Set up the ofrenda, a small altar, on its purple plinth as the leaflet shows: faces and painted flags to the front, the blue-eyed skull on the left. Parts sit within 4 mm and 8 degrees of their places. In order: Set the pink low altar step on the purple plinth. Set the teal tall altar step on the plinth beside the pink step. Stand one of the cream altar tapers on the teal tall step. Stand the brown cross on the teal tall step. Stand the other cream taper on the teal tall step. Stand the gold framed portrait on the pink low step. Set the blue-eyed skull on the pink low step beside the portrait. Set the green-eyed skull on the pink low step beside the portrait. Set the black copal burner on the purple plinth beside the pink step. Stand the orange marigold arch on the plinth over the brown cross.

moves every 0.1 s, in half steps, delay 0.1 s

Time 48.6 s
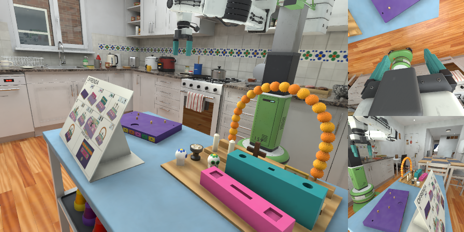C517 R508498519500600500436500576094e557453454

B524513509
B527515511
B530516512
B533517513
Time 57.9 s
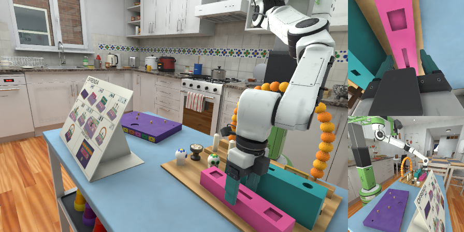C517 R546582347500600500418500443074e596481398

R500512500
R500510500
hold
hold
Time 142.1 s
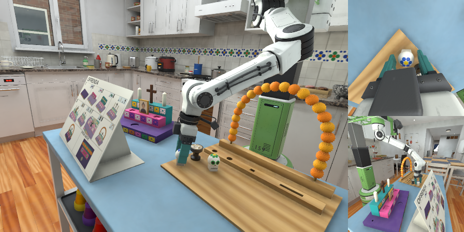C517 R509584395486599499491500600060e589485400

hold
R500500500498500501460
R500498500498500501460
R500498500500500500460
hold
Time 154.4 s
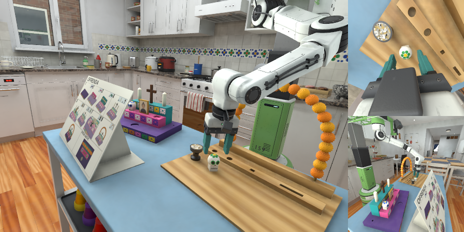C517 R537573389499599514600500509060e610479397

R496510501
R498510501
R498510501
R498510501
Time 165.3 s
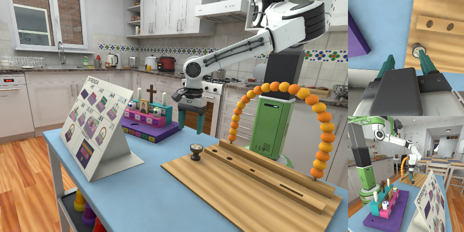C517 R517566416501600502584500445068e591472395

R521536466498500501500
R509530483
R505522494
R502512499
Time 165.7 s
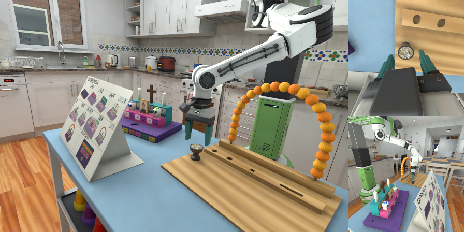C517 R524572405500600500584500445068e595474395

hold
hold
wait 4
R498502501
R498506501
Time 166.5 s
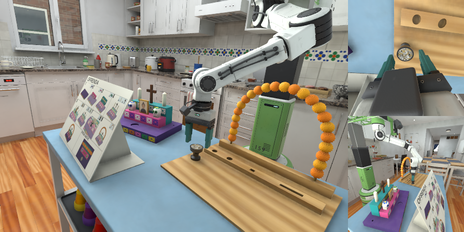C517 R524575405500600500584500445068e595475396

R497508503
R497510503
R498512501
R500512500
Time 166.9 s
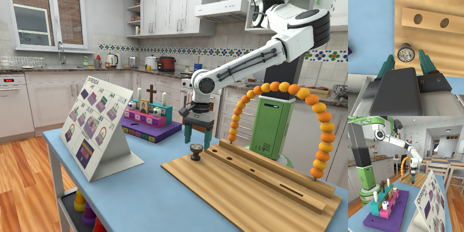C517 R524576405500600500584500445068e594476396

R500510500
R500510500
R500510500
R500510500
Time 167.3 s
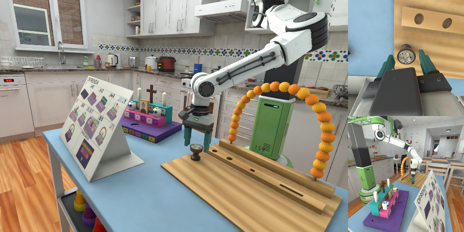C517 R523579405500600500584500445068e594478397

R501510502
R501512502
R500512500
R500508500
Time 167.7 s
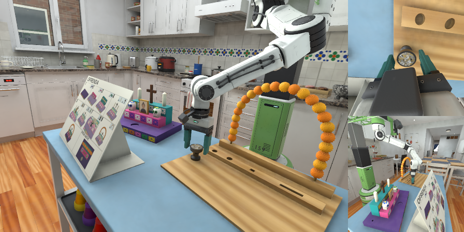C517 R523582405500600500584500445068e594480397

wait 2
R500500500500500500460
R502500499500500500460
R500498500500500500460
R500498500
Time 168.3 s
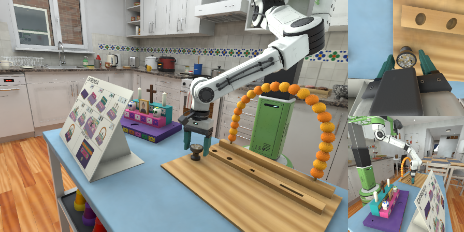C517 R524583405500600500584500445068e593481398

R500500500500500500460
R500500500500500500460
R500500500500500500490
R500500500500500500490
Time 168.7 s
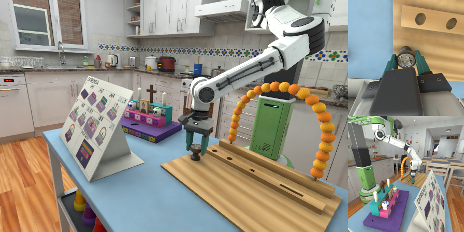C517 R524583405500600500584500445048e593481398

R500500500500500500490
R500500500500500500490
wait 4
R499484502
R493468506
R477458521e479474494
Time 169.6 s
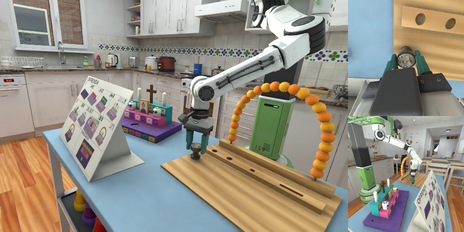C517 R523581406500600500584500445048e594480398

R456460542e458478500
R437472561e434490509
R425484570
R420490576
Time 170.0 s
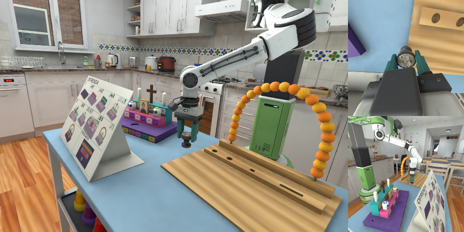C517 R513574415500600500584500445048e585476397

R420492576
R420492576e415506536
R420492576e414500540
R420490576
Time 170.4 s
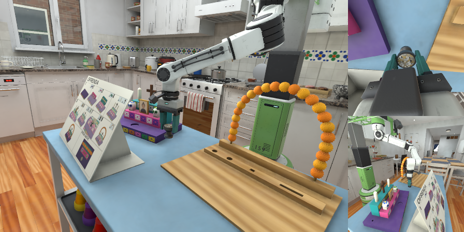C517 R497572429501600500584499445048e567478404

R421490578
R420490576
R420490574e425500562
R422492575e423502571
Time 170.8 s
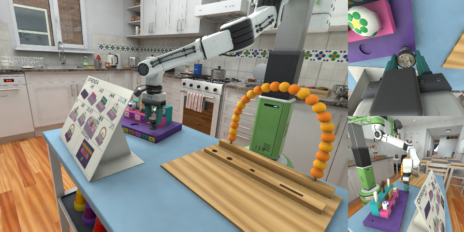C517 R477570447501600500584499445048e549480415

R422492575e429500576
R428492572e436500578
R432494564e444500577
R448508549
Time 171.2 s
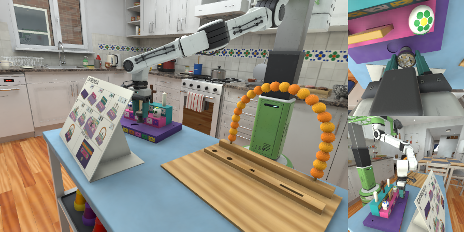C517 R461569462501600500584499445048e533480431

R464520534
R482524518
R493520506
R498512501
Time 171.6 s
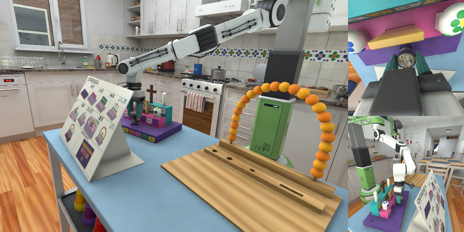C517 R454573469501600500584499445048e526482443

hold
hold
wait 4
R500500500
R502504499
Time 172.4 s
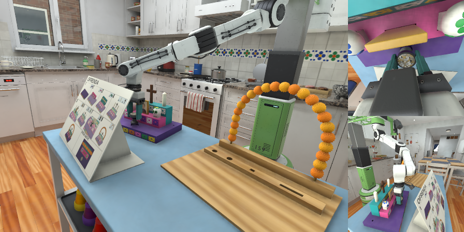C517 R454574469500600500584500445048e526483444

R502506499
R502506499
R500508500
R500508500
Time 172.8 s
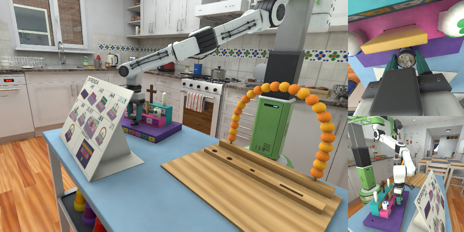C517 R454575468500600500584500445048e526484444

R501508502
R500506500
R500504500
hold
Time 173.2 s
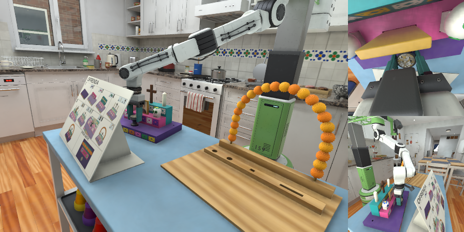C517 R454577468501600500584500445048e526485446

R500500500
hold
hold
R500500500500500500513
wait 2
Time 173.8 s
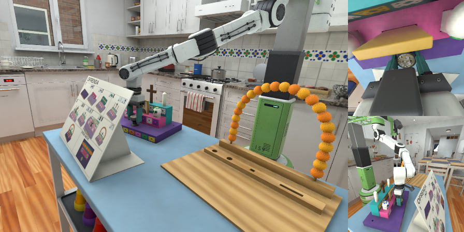C517 R454578468501600500584500445048e526485446

hold
hold
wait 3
R500482500
R502462499500500500491
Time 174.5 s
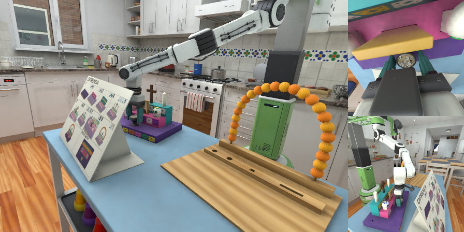C517 R454578468501600500584500445061e526485446

R509440495
R522428489500498500500e514456442
R549430475500492500500e532454419
R576444461500486500500e553464405
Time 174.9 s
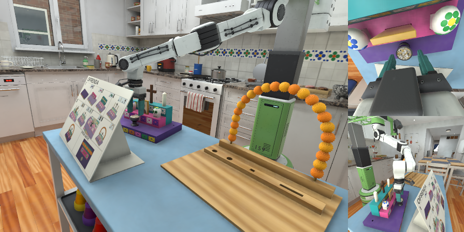C517 R456566467500600500584500446057e527479437

R590452452500482500500e569470402
R593456454500480500500e572472412
R594458453499478498500e575472421
R594458451501476498500e577472429
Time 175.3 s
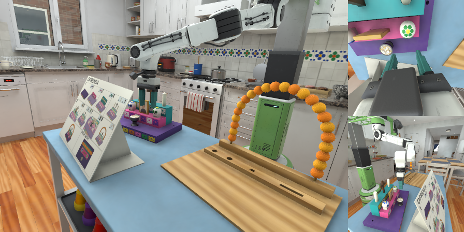C517 R473555459499600499590501456052e541472418

R594456451502474499500e584472433
R594458453500472500500e588472438
R596458452500470500500e590472446
R594458451500470500500e596468450
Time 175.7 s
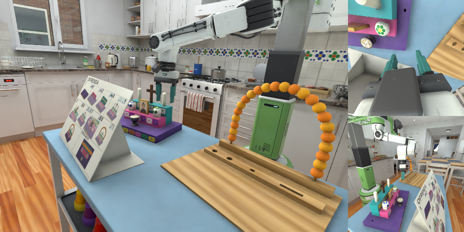C517 R491547450498600499596501471052e560465403

R594456451500470500500
R587460457499472498500
R555476473499482498500
R520492490
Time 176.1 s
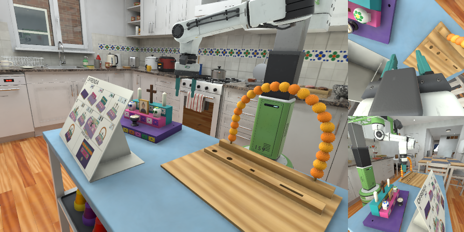C517 R514537439498600498600502495052e581459395

hold
hold
Re502514501
Re511540503
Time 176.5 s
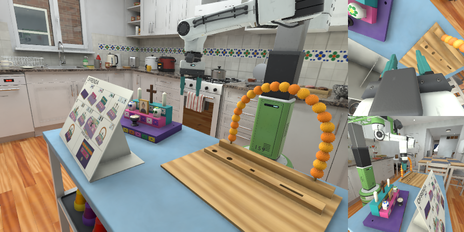C517 R516536438498600498600502498052e584458394

Re518558505
Re517564509
Re516564512
Re513564515
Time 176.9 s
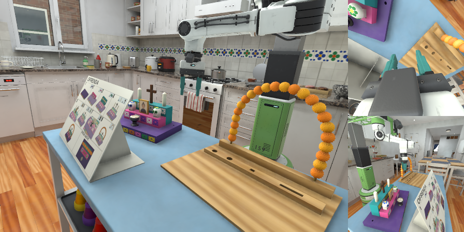C517 R516536438498600498600502498052e587469395

Re510550514
hold
hold
hold
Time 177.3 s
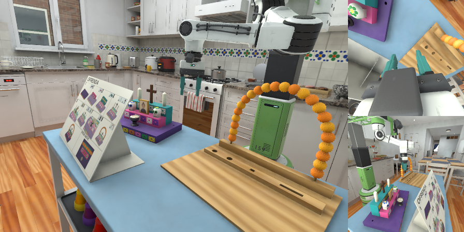C517 R516536438498600498600502498052e589479398

R539482482500486500500
R576464463501472502500
R594456451501468502500
R593458454501468502500
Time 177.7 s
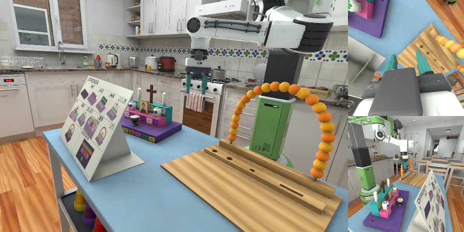C517 R524532434498600498600502508052e598478397

R593458454501470502500
R594458451500470500500
R592456452500470500500e616472518
R593456454501472502500e615470528
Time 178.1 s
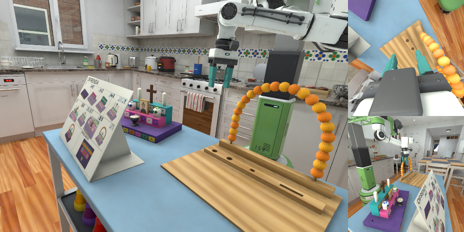C517 R544523424497600498595504530052e624474398

R593458454500474500500e611472536
R593458454500476500500e605474544
R590458452500476500500e602468549
R590458452500478500500e599442552
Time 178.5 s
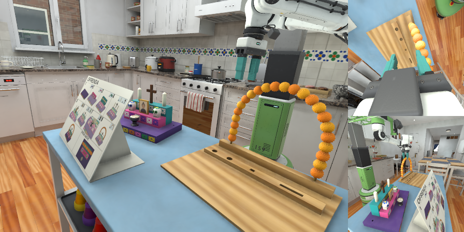C517 R564514414496600497587505549052e648468406

R587460455500482500500e592440556
R582464459501484502500e574462559
R567478465501488502500e557482552
R549494475500494500500e536498537
